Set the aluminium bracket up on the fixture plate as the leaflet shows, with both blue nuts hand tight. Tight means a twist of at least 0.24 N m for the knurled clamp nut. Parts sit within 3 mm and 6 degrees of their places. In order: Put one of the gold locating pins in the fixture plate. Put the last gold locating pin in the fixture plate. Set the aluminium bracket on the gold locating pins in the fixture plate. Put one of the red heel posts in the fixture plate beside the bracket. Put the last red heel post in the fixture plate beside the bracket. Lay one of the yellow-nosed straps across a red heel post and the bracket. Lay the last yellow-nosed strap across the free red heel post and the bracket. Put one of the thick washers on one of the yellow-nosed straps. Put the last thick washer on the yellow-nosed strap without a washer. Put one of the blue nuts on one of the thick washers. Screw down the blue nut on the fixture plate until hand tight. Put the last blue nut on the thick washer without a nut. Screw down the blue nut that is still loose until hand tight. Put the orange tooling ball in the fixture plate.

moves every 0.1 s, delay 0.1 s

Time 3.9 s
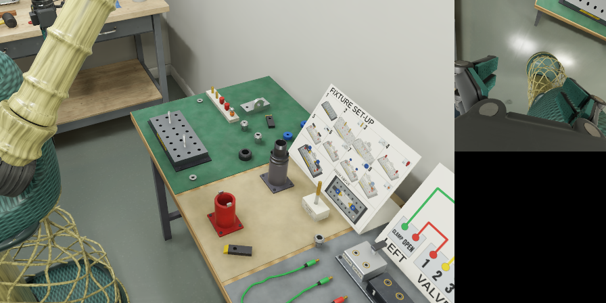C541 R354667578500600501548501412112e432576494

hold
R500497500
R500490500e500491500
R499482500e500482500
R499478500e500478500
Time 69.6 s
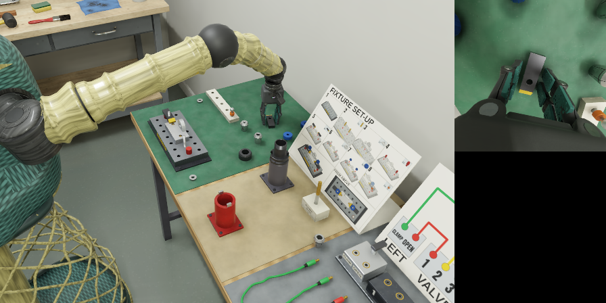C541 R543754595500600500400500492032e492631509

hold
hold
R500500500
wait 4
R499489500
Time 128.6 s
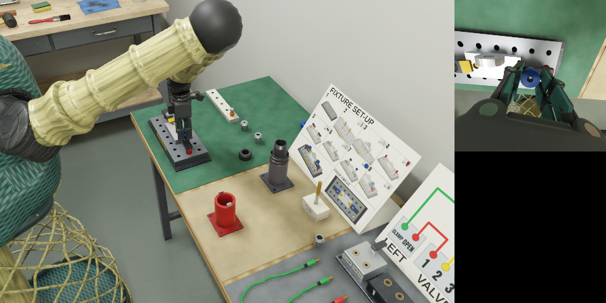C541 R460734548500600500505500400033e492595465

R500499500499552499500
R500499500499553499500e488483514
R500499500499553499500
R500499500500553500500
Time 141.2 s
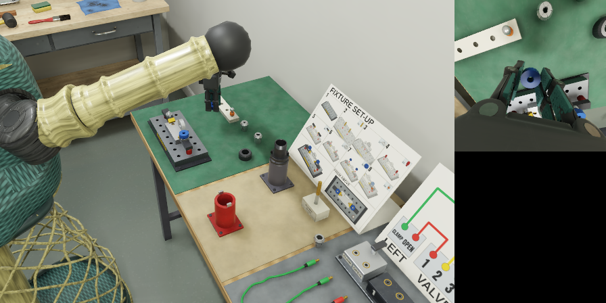C541 R481728584500600500492500400033e497615480

R452494499500481501500
R453496499500482500500
R453498500500482500500
R453501500499482501500
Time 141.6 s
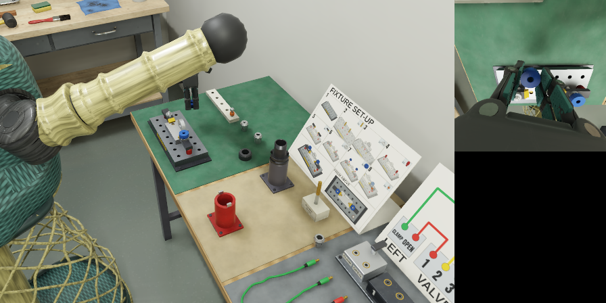C541 R463726584501600500517500402033e496612484

R457504499499483501500
R468507500500488501500
R481510500501493501500
R491507499
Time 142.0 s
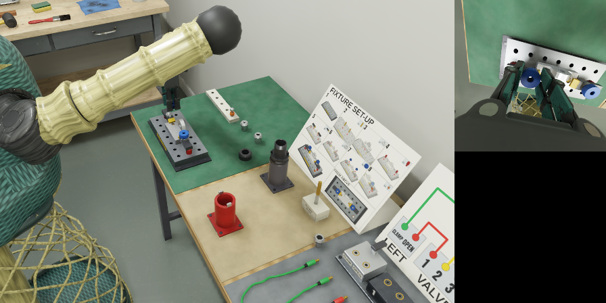C541 R445728584500600500540500408033e493612492

R498502499500499500500
R500499500
hold
hold
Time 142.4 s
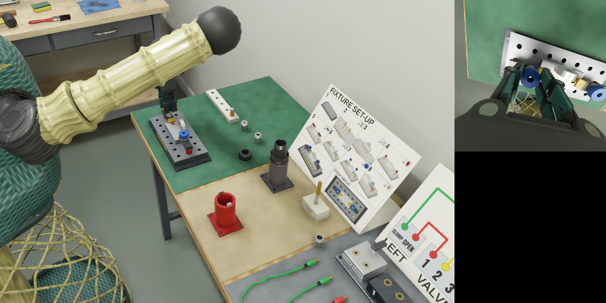C541 R443730584500600500543500410033e493613493

R499502500
R499504499
R499507499
R499508500
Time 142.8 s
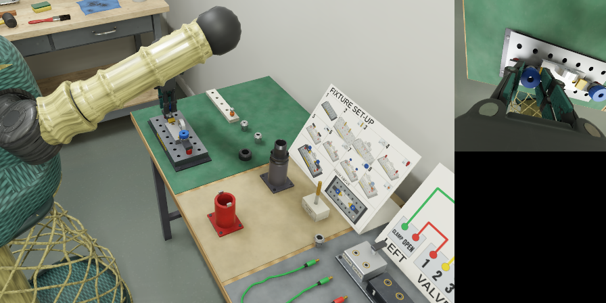C541 R443731584500600500543500410033e493613494

R499506500
hold
hold
R499501501500522500500
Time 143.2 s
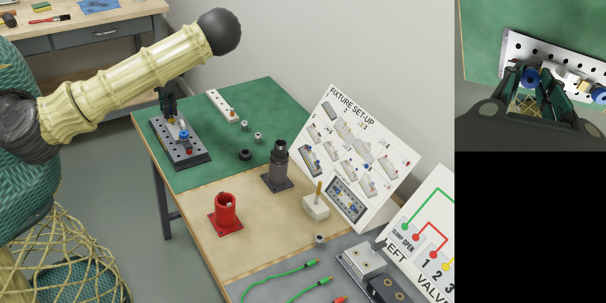C541 R443733584500600500543500410033e493614494

R499501501500544500500
R499501501500553500500
R499501500500553499500
R499501500500553499500
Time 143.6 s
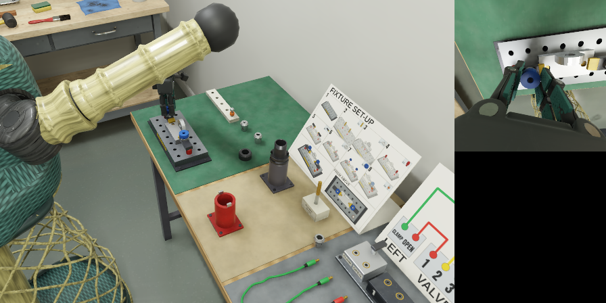C541 R443733584500600500482500402033e490610496

R499501500500553500500e487480510
R499501500500553500500
R499501500500553499500
R499501500499552499500e485482511
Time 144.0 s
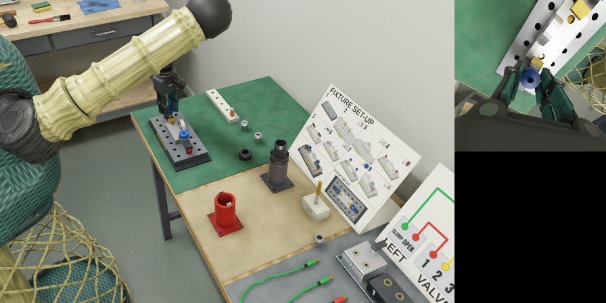C541 R443733584500600500417500444033e485602500

R499501500500552500500
R499501500500553499500
R499501500499555499500
R499501500499555499500e477478515
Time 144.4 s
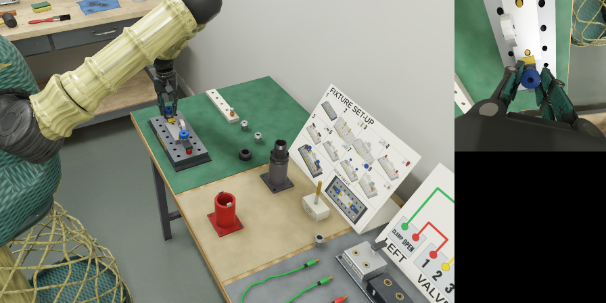C541 R443733584500600500402500521033e478594504

R499500499500554499500
R499500499500555499500
R499500499499556499500e470477519
R498500500499555499500
